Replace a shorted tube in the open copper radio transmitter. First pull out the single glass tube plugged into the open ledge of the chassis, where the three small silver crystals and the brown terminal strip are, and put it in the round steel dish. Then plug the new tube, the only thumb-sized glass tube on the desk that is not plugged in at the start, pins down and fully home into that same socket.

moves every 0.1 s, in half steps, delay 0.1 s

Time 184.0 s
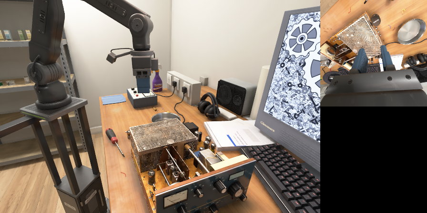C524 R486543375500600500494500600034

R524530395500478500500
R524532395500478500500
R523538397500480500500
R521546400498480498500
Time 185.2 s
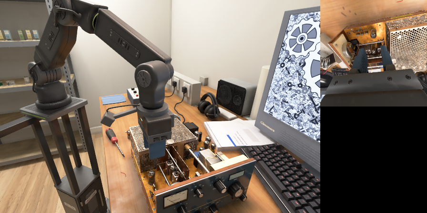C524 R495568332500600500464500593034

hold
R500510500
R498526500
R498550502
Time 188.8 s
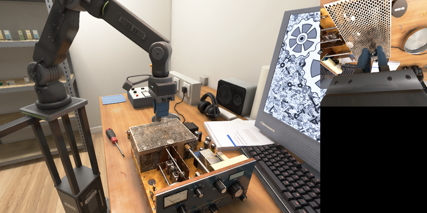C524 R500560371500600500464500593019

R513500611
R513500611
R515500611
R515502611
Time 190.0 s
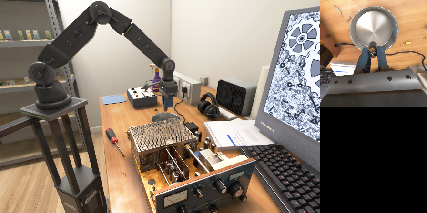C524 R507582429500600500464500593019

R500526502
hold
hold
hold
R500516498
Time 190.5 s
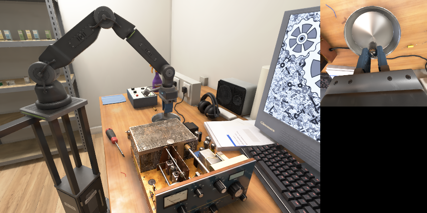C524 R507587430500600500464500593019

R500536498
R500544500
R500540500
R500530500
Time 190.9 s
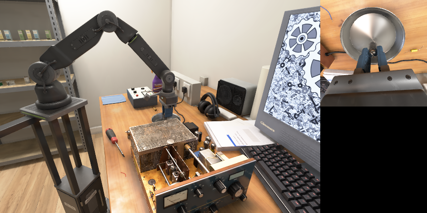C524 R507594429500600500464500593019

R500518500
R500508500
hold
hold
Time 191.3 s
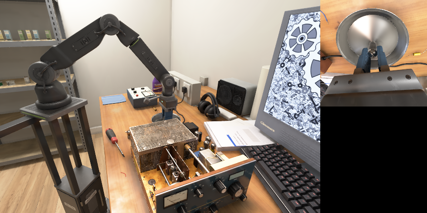C524 R507597429500600500464500593019

R500500500500500500515
hold
hold
hold
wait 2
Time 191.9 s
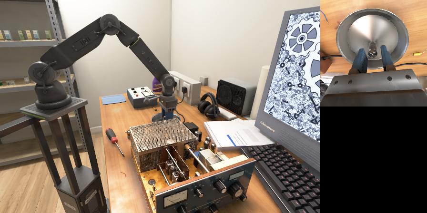C524 R507597429500600500464500593034

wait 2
R500482500
R500462500
R491438495
R477426485
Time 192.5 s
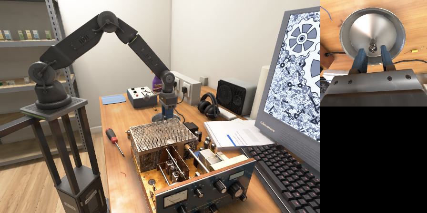C524 R507592429500600500464500593034

R450444465
R425472449
R412492439
R409498437
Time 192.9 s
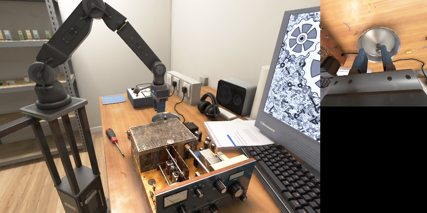C524 R495582421500600500464500593034

R407500437
R410500439
R414508440
R423516447
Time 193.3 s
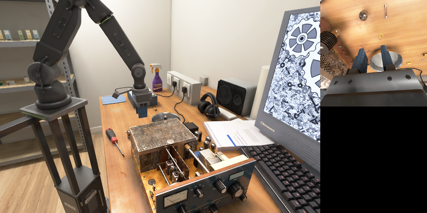C524 R475582408500600500464500593034

R448526464
R473530482
R491522493
R498508498
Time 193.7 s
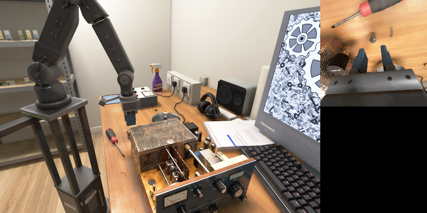C524 R466587401500600500464500593034

hold
hold
R500516500
R500532500
R500546500
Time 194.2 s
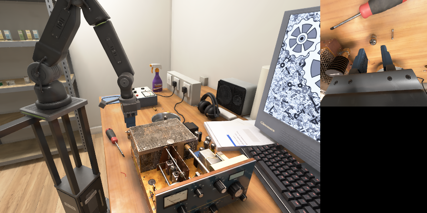C524 R466590401500600500464500593034

R498552500
R498544500
R500528500
R502514500
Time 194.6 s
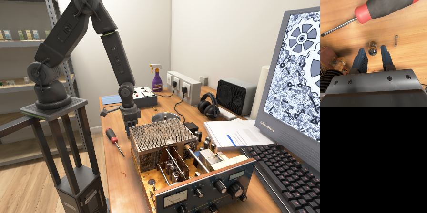C524 R465600401500600500464500593034

hold
R500500500
hold
R500500500500500500466
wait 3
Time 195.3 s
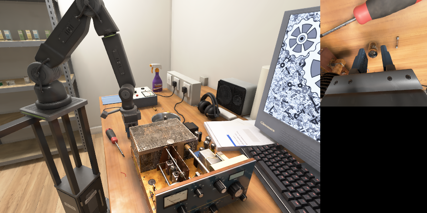C524 R466601401500600500464500593034

hold
hold
hold
hold
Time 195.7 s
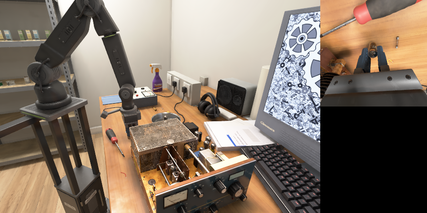C524 R466601401500600500464500593019

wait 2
R500480500
R500456500
R502426498
R501406494
R505396483
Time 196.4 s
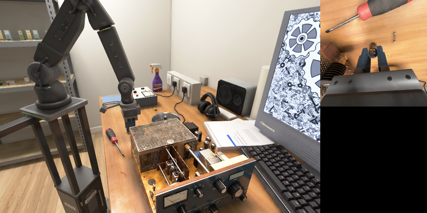C524 R466592401500600500464500593019

R514396470
R523404450
R528418433
R536440416
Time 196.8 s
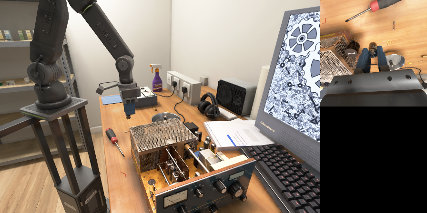C524 R468570395500600500464500593019

R542458402
R543478396
R545490396
R544498394
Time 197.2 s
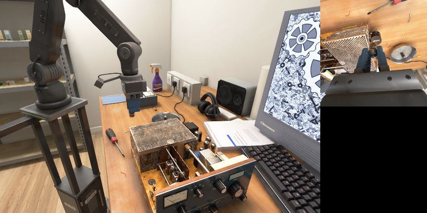C524 R476560375500600501464499593019

R546500394
R546502394
R545504396
R541520401
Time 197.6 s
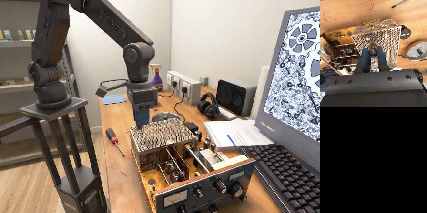C524 R486560353500600501464499593019

R539540409
R528570433
R518592461
R510590484
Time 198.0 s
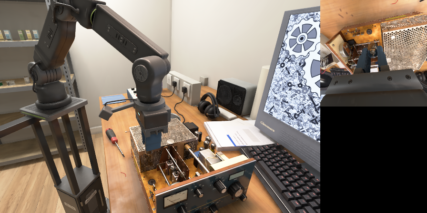C524 R494568334500600501464499593019

R503574495
R500552500
R498534502
R498516502
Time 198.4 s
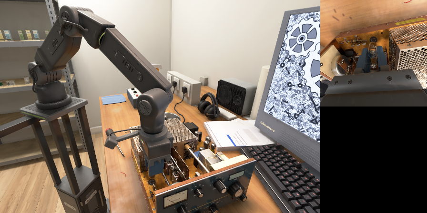C524 R495584332500600500464500593019

hold
hold
hold
R500504500
R502506500
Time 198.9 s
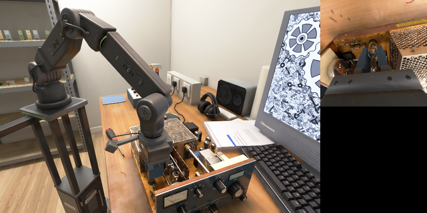C524 R495586332500600500464500593019

R502508500
R500506500
R498506500
hold
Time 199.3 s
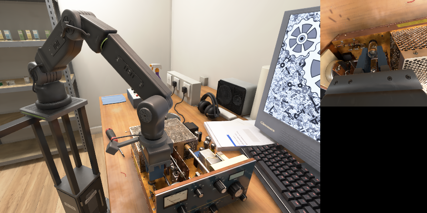C524 R495588332500600500464500593019

hold
hold
R496502499
R498502498
hold
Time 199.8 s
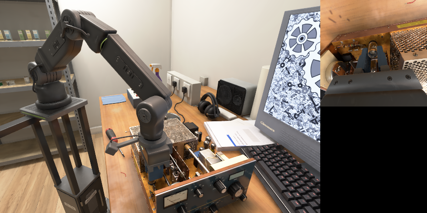C524 R494588332500600500464500593019

R502500498
R504498499
hold
R502500502
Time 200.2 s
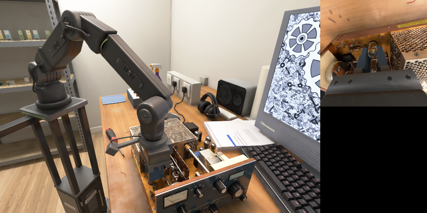C524 R495588332500600501464499593019

hold
R500500502
R498498502
hold
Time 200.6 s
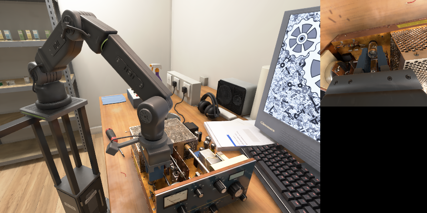C524 R495588332500600500464500593019

R498500500
R498502498
R500502498
hold
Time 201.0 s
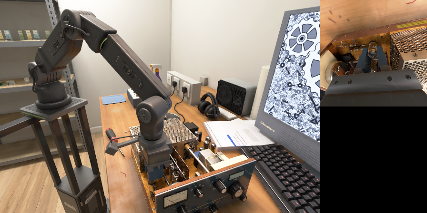C524 R494588332500600500464500593019

R502500500
hold
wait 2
R500506500
R500512500
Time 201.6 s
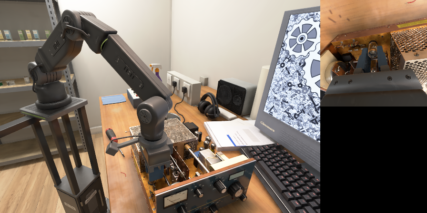C524 R495588332500600500464500593019

R500512500
R500514500
R500518500
hold
R498520500
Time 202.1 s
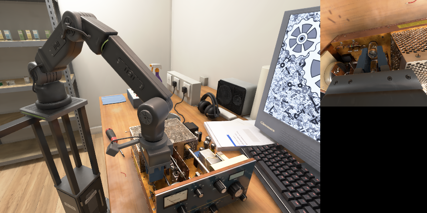C524 R495589332499600500464500593019

R500516500
R500512500
R500506500
R500500500
R500496500
hold
hold
R502496500500500500515
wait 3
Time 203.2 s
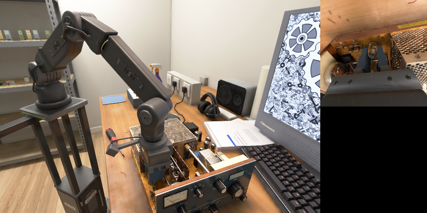C524 R495589332500600500464500593020

hold
hold
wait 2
R498486500
R498470500
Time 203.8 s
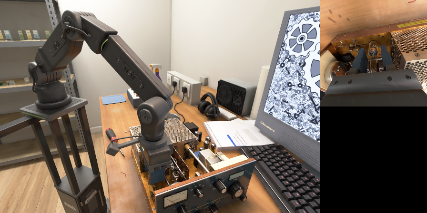C524 R495588332500600500464500593034

R500448500
R500432500
R500416500
R498410498
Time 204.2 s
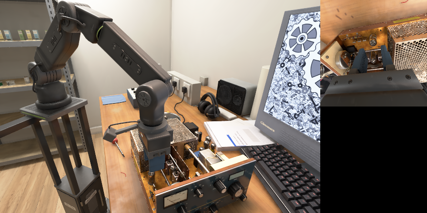C524 R495576332500600500464500593034

R489414496
R478428491
R474452490
R474476490
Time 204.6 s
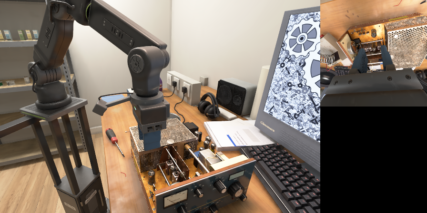C524 R492559331500600500464500593034

R485490494
R493498497
hold
hold
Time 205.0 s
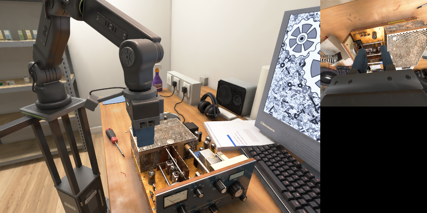C524 R489557329500600500464500593034

hold
hold
hold
hold
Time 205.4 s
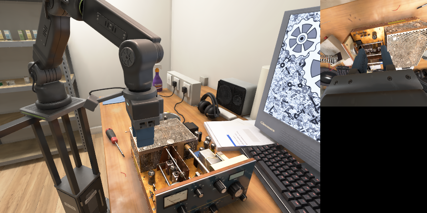C524 R489557329500600500464500593034

hold
hold
hold
hold
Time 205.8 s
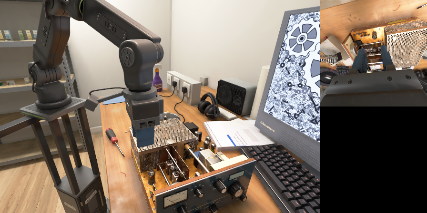C524 R489557329500600500464500593034

done
